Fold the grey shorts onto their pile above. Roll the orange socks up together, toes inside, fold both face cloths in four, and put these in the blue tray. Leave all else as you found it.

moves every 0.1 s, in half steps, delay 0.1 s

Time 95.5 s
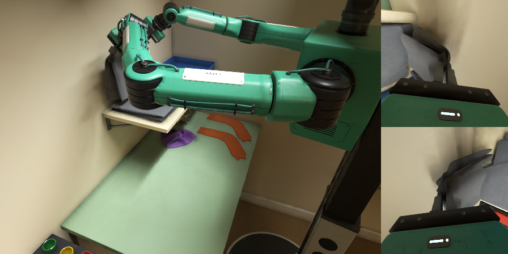C534 R440582553425566507562574476009e573565557 L423581510443565550438426524008e479559392

hold
hold
hold
hold
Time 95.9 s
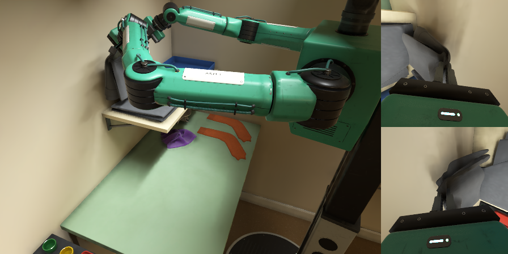C534 R440582553425566507562574476009e573565557 L423581510443565550438426524008e479559392

hold
hold
hold
hold
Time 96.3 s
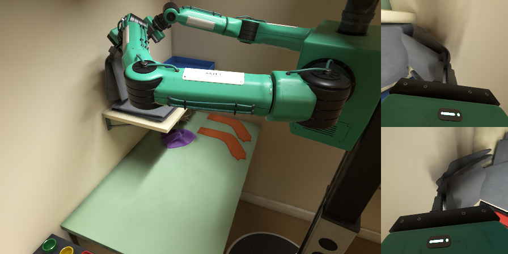C534 R440582553425566507562574476009e573565557 L423581510443565550438426524008e479559392

R499496502 L499498502500500500500
R491496504498500499500 L494498503
R485498505499500497500 L484498507499500497500
R482504508499500497500 L478502506
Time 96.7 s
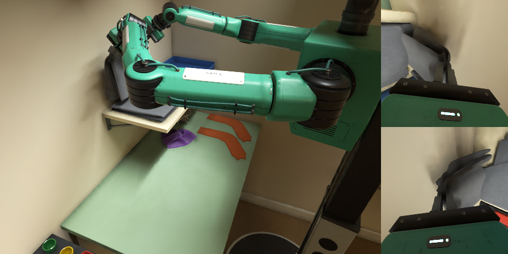C534 R438582554425566507563574475009e572564555 L422581510443565550437426525008e479559393

R483510506499502497500 L481508505499500497500
R491516504499502497500 L491518504
R499520502 L497522501
R506524501 L504522498
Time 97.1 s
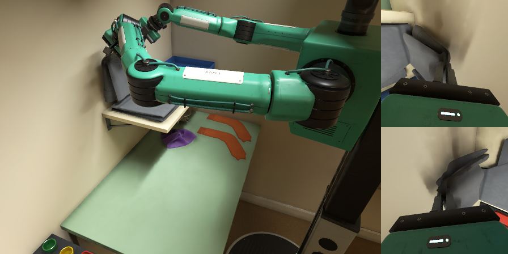C534 R434585555427568507565572475009e567564550 L417584512445567550435428525008e480560397

R514520496501500503500 L514518496
R523514492 L523514492501500503500
R529508489501500503500 L527508490501500505500
R530504487500500504500 L529504489e499504486
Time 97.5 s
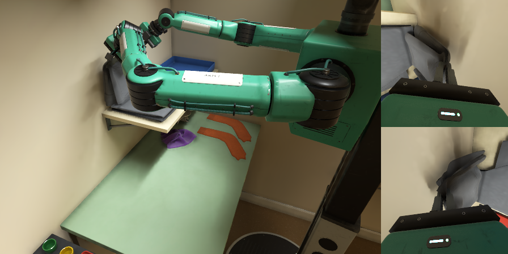C534 R436590555426567507564573475009e570567553 L419589511444566550436427525008e479562395

R530504487501500505500 L530504487501500503500e499500486
R529506489 L529506489501500503500
R529510489 L528510491501500503500
R528510491501500503500 L527510490501500503500
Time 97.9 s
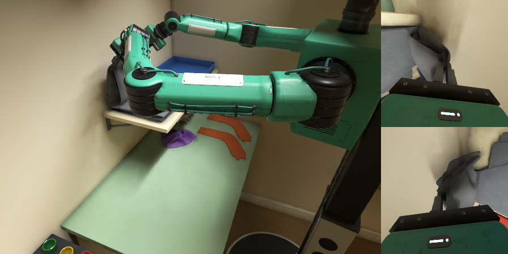C534 R441591552425565508562575476009e575570558 L425590509443565550438426525008e479563390

R528512488 L526512487501500503500
R528512488 L528512488501500503500
R527512490 L528512488501500503500
R527512490501500503500 L527512490501500503500
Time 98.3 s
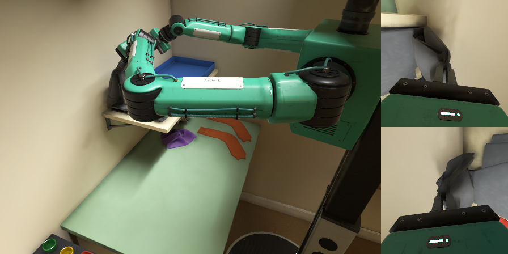C534 R447594550424564508561575476009e580573562 L430593507442563551439425524008e479565387

R525514489 L526514492501500503500
R527514490501500503500 L526514492501500503500
R526516492 L525514489501500503500
R524516491501500503500 L523514488502500504500
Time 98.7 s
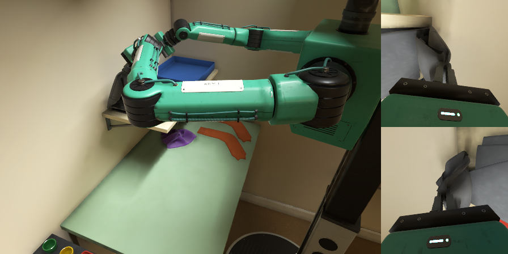C534 R452598548423563509560577476009e585576565 L435597505441562551440424524008e479567384

R524514491 L525514489
R525516489501500503500e516510509 L524516491501500503500
R524516491 L524516491501500503500
R521514491501500503500 L521516491501500503500
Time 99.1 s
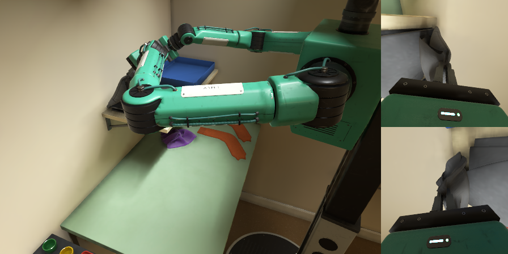C534 R456602547422562509559578477009e589579567 L439600503440561551441422523008e479570381

R518512492 L516512493501500503500e501506498
R514508496501500503500 L512508495
L508502498
R504500498
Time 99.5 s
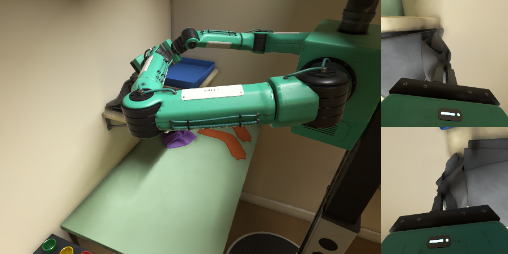C534 R459604545421560509557579477009e592581569 L442603502439560552443421523008e479572380

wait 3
L504496498
R504496498
R505496499
hold
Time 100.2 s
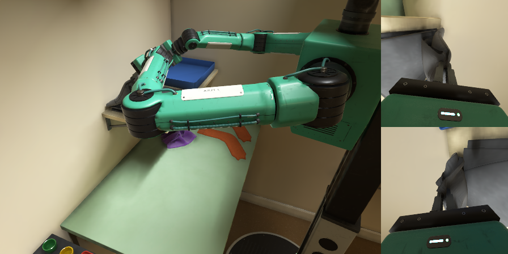C534 R460605545421560509557579477009e592581569 L443604502439560552442421523008e479572380

hold
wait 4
R506500497 L506502497501500503500
R513504494502500501500 L512506495
R518508492501500503500 L518510492501500503500
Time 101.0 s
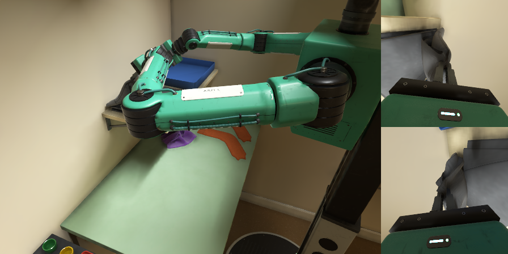C534 R460605545421560509557579477009e593581569 L443604502439559552443421523008e479572380

R522512490502500504500 L524510491502500504500
R524514491502500504500 L524512491502500504500
R524514491501500503500 L524514491501500505500
R524514491500500504500 L522516490
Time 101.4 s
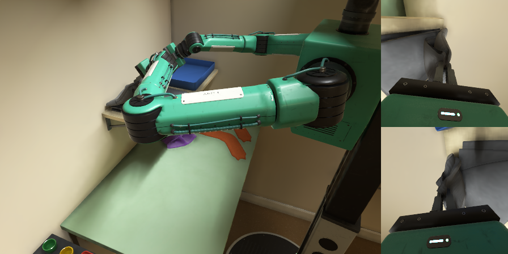C534 R464608543420559510556580478009e596584570 L447607500437558553444420522008e479574378

R523516492 L522516490501500503500
R524516491502500504500 L522514490502500504500
R522514490 L524514491502500504500
R522516490502500504500 L522514490501500505500
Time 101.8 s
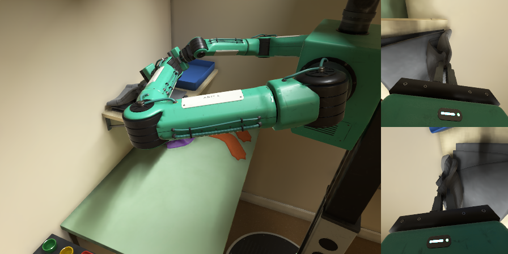C534 R468611542418557510554582479009e600587572 L451611498436556553446418521008e480577376

R523516492501500505500 L521514491
R523516492 L521516491501500505500e502510501
R522516490500500504500 L523516492501500505500
R521514491501500505500 L524516491501500505500
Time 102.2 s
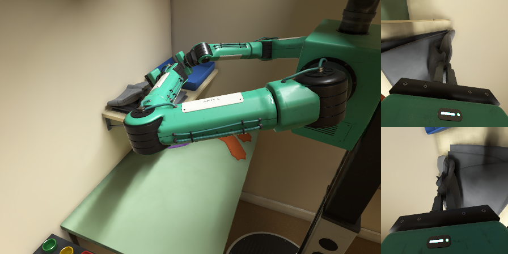C534 R473615540417554511552583480009e604591572 L455614497434553553449417520008e480580375

R521516491503500506500 L522516490502500504500
R521516491 L522516490503500506500
R522516490501500505500 L519518490
R521516491501500505500 L521516491501500505500
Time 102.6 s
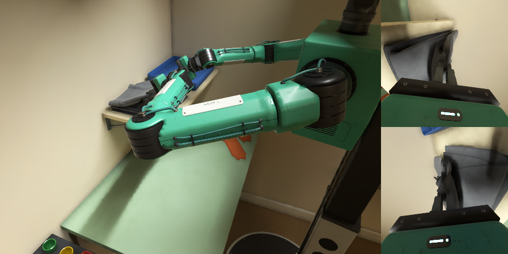C534 R476619539415551512549585481009e608595572 L459618495433550554452415519008e481583374

R521518491501500505500 L521516491501500505500
R521516491501500505500 L521518491503500506500
R521518491502500504500 L521516491503500506500
R521516491501500505500 L521516491501500505500
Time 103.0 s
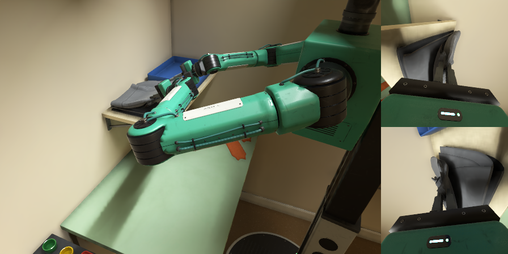C534 R480623537413548512545587482009e612600572 L463622494431547555455413518008e482587373

R521518491503500506500 L521516491501500505500
R521516491503500506500 L521518491503500506500
R521518491501500505500 L521518491503500506500
R521518491501500505500 L519516490503500506500e504512500
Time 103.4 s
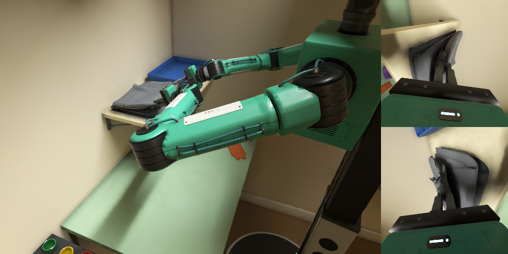C534 R484627535411544513542589484009e616604571 L467627492429543556458411517008e484591372

R518516492503500506500 L519516490501500505500
R516512493 L516512493
R512508495501500503500 L512508495501500503500
L506504497
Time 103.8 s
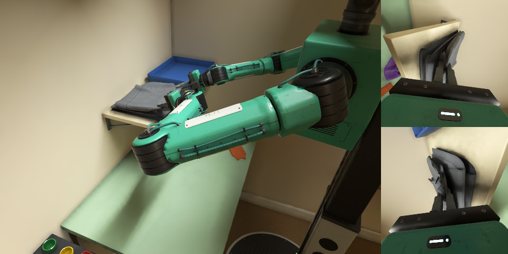C534 R488631534410541514539591485009e620608570 L471630491428540556461409515008e485594372

L504500498
hold
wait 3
L502498497
hold
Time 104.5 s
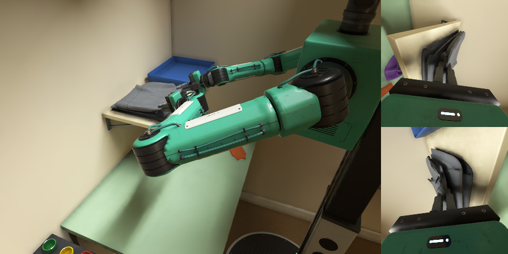C534 R488632534409540514538591485009e621609570 L471631490427540556462409515008e485595372

hold
hold
R504498498500500500521 L502498497500500500522
hold
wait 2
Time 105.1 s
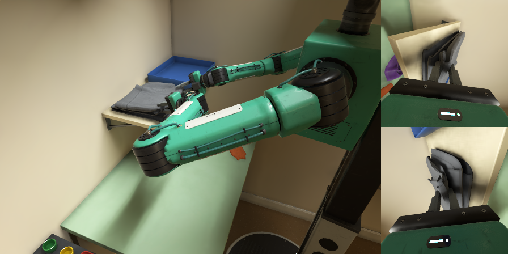C534 R488632534409540514538591485030e621609570 L471631490428540556462409515030e485595371

hold
hold
R506498497 L505498499
R513498494 L514498496
R522498490 L524498491
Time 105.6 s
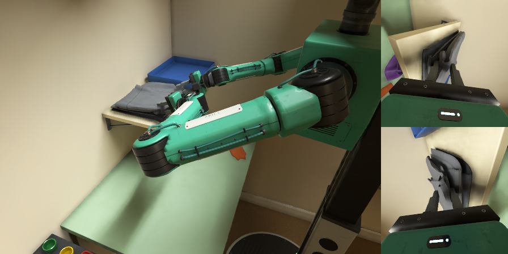C534 R489632534409540514538591485030e621609570 L471631490428540556462409515030e485595371

R531498486e516498505 L533500487
R537498484e519498507 L537500484
R539498485 L537498484
R539498485 L537496484
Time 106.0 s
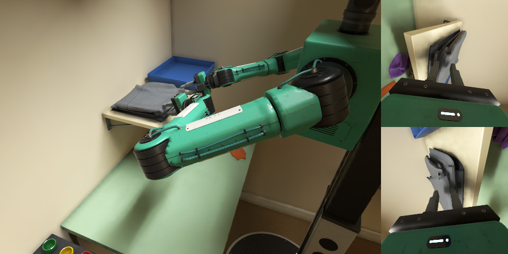C534 R495632531409540514538591485030e625609571 L478631487428540556462409515030e486596370

R536496486 L537496484
R537498484501500498500 L537498484
R537496484499500495500 L536496486498500496500e500500504
R537494484497500494500 L539492485497500494500e497496505
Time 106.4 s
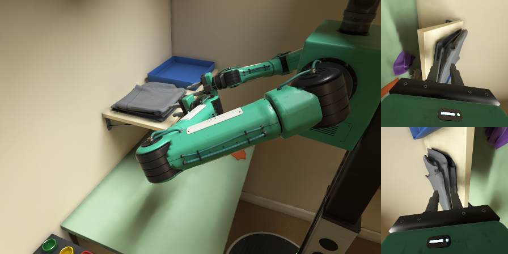C534 R503632528410541514539591485030e630609572 L486631484428540556461409515030e486599370

R536492486498500492500 L539490485498500492500e498496503
R537492484498500492500 L536492486498500492500
R537488484498500492500 L534490485498500492500
R535488483498500492500 L537488484496500491500
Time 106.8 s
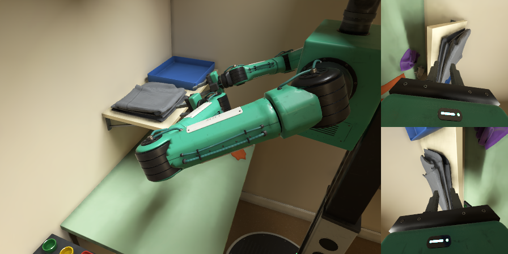C534 R511630525412546513544588483030e633607574 L493629482430546555456412517030e486598370

R534486485497500494500 L537486484495500493500
R530488487497500494500 L530486487497500494500
R522490490497500494500 L523490492
R513492494 L515494495499500497500
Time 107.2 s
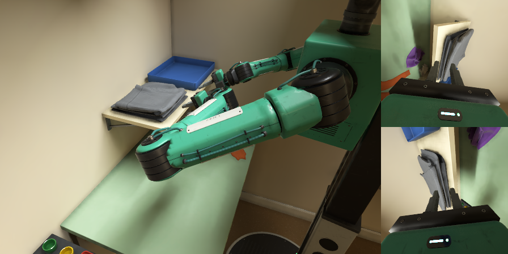C534 R517628523415551512549585481030e636605575 L500627479433551554451415519030e486598371

hold
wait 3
R502498497
R500500496
hold
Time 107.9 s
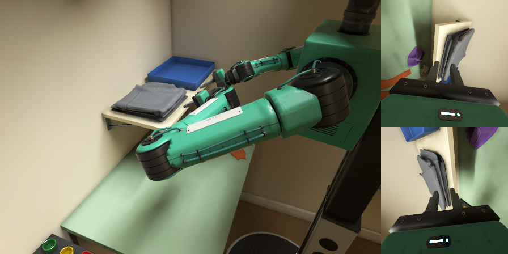C534 R518627522415552512550585480030e636604575 L501627479433551554451415520030e486598372

hold
hold
R503502499 L501502498
R503512499e498508503 L501512498e499510502
R501526498e496522502 L501526498e499524502
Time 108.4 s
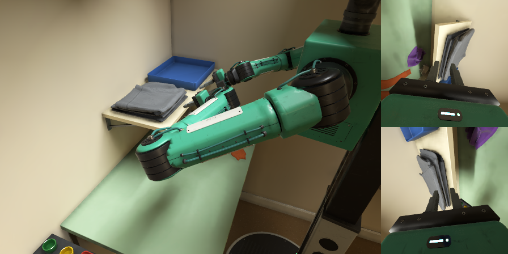C534 R518628522415552511550585481030e636604575 L501627479433551554451415520030e486599372

R501538498e497538501 L503540499e499538502
R501548498e501546498 L501548498e502546501
R501552498e501548498 L502552497e501548498
R502546497e498546499 L502546497e501544498
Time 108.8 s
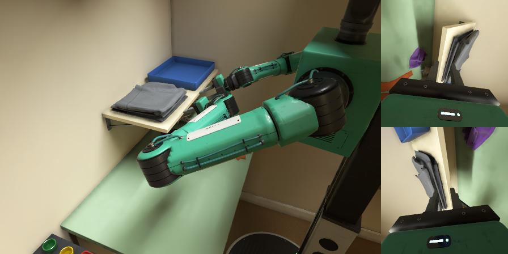C534 R518636522415552512550585480030e636612575 L501635479433551554451415520030e486606372

R502540497e498542499 L504540498e500542500
R502538497e500540500 L503538499e500540500
R501534498e497538501 L501536498e499538502
R501536498e497540501 L501538498e499540502
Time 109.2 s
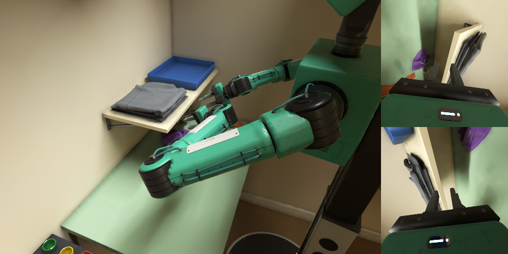C534 R518646522415552511550585480030e636621575 L501645479433551554451415520030e487615372

R501540498e500542500 L501538498e500542500
R504540498e500540500 L501538498e500540500
R504538498e499540502 L501538498e499538502
R501534498e497540501 L504536498e499538502
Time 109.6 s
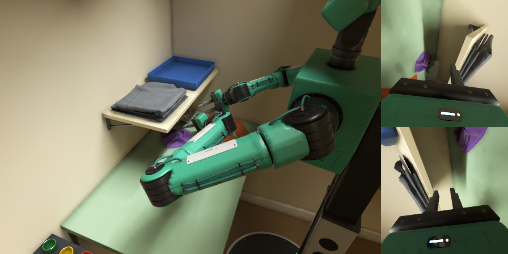C534 R518654522415552511550585480030e636629575 L501653479433551554451415520030e487624371

R501524498e496534502 L503526499e496534502
R501510498e496520502 L501512498
Re497506501
R501498498
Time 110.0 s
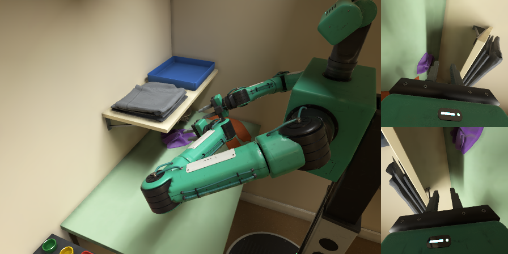C534 R518660522415552511550585480030e636636576 L501659479433551554451415520030e486631372

hold
hold
hold
Re503514495
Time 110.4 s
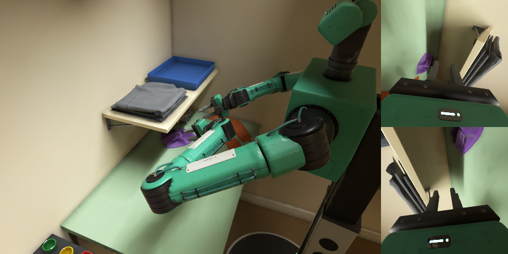C534 R518660522415552511550585481030e636636575 L501659479433551554451415520030e486630372

Re509534484
Re511546476
Re513548473
Re512546472
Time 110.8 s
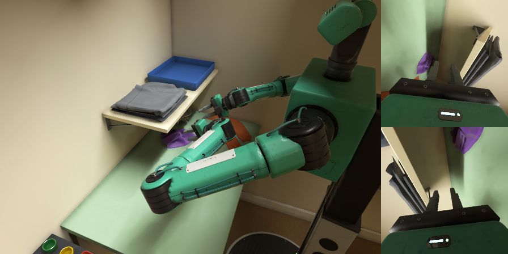C534 R518660522415552511550585480030e637642573 L501659479433551554451415520030e486630372

hold
hold
hold
hold
R508504502496504500530
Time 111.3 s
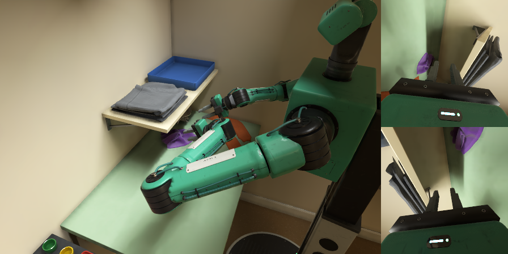C534 R518660522415552511550585480030e639648569 L501659479433551554451415520030e486630372

R514510508491512499500
R520516514485518498500
R523520516479524500500
R526522519478526499500
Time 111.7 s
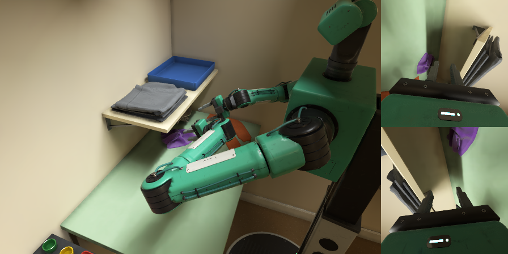C534 R520662524417554514548583471060e641649568 L501659479433551554451415520030e486630372

R525524521478528499500
R524522523478526499500
R524524523479526497500
R524524523479526497500
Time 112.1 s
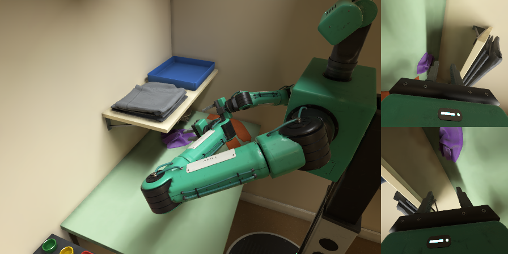C534 R525667529421557521541575449060e647653565 L501659479433551554451415520030e486630372

R522524522478528499500
R521522524478528499500
R523522525476526498500
R522522526478526499500
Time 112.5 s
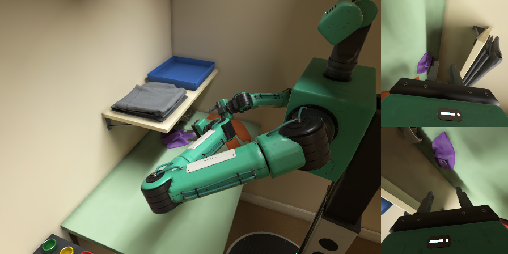C534 R530673534426563526530565430060e651656563 L501659479433551554451415520030e486630372

R522524526479526497500
R520524525479526497500
R519522527478526499500
R519524527478528499500
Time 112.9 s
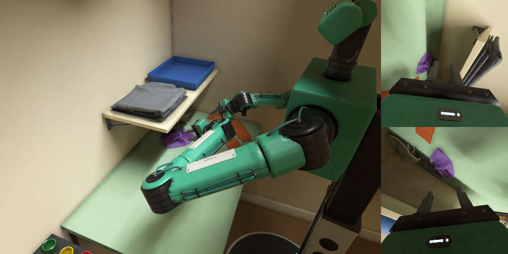C534 R534678540433569529516551416060e655658561 L501659479433551554451415520030e486630372

R520524530479528497500
R518522529479526497500
R517522531478526499500
R518522529478526499500
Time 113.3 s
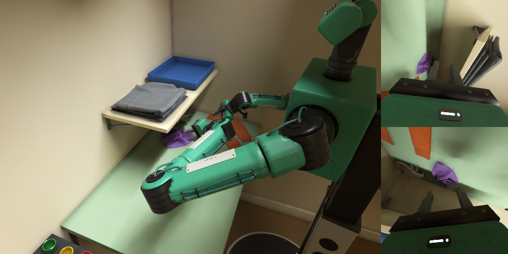C534 R538683547440574529499536407060e658659559 L501659479433551554451415520030e486630372

R517524531476526498500
R516522532478526499500
R516524532479528497500
R514524531482530499500
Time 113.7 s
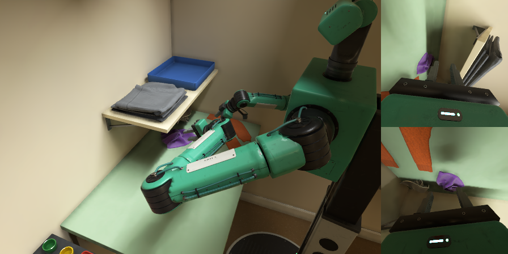C534 R541689554446580527481520404060e660661557 L501659479433551554451415520030e486630372

R513524533486532501500
R515522534490532501500
R514522536490532501500
R512524535490532501500
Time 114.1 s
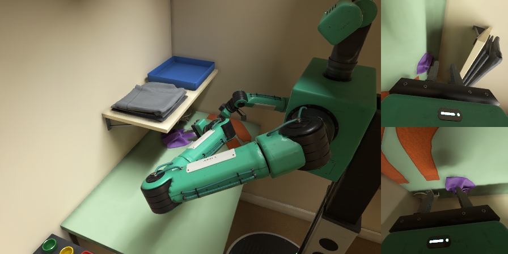C534 R544694561453583529459509409060e661663554 L501659479433551554451415520030e486630372

R512526535488534500500
R513524538488534500500
R512522539490532501500
R512524539490532501500
